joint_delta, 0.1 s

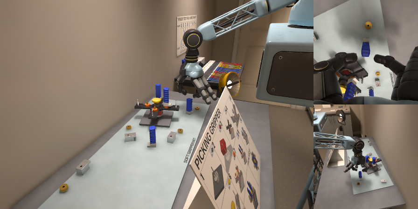R joints 93 87 65 117 -100 66 -139, 473 -366 115, 1 -1 -100, -96 28 -1, 40, tips 0 -33 158, 30 123 158, 0 30 160, -30 124 157. Torso joints 693. Camera 173 515 505, 44 -79 -43, -88 -47 -4

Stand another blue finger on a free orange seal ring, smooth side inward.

R498504495498492497506501t500500500i500503497m500500500r500500500
